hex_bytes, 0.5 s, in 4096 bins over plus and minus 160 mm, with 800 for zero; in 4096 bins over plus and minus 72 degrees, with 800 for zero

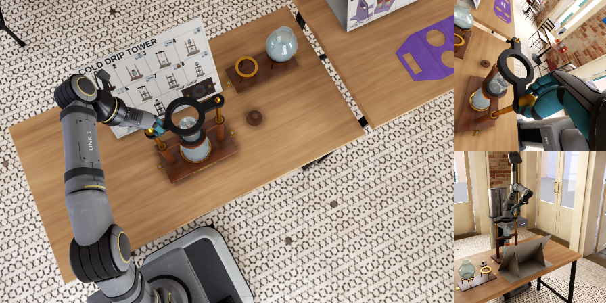R -191 833 268, 0 100 0, 98 0 -21, 23, tips 11 23 104, 18 58 105, 3 58 105. Base. Camera 1210, 0 97 24, 100 0 0

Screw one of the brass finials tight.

7DF7F17FB8077FB20E8C380F7A1803802832800807848805800800800
